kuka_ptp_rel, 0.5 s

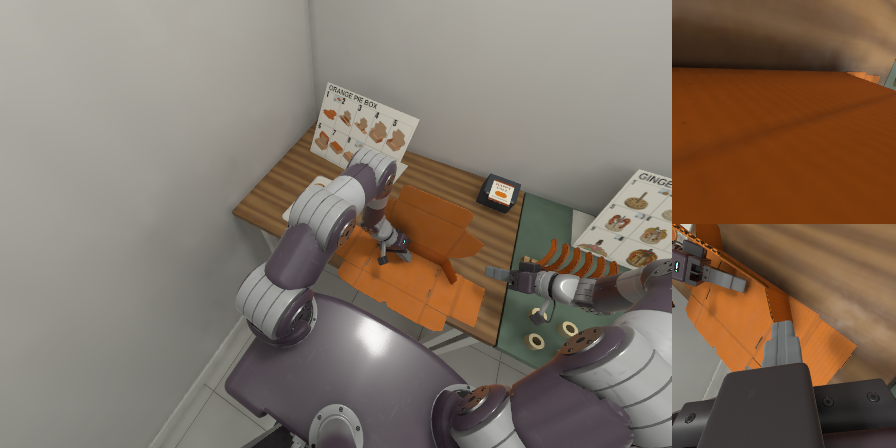R joints 26 49 17 95 -115 -51 61, 469 -214 139, 22 68 -70, 64 -64 -42, 0. L joints -6 62 26 85 -80 -39 91, 459 9 16, 15 -64 -76, -1 -77 64, 0. Torso joints 818. Base. Camera -1 33 840, 47 27 -84, 50 -87 0

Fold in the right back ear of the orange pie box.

R: PTP_REL {A1 -4.30, A2 8.23, A3 2.34, A4 -2.30, A5 15.29, A6 6.43, A7 13.72}
R: GRIP(0.4)
L: GRIP(0.3)
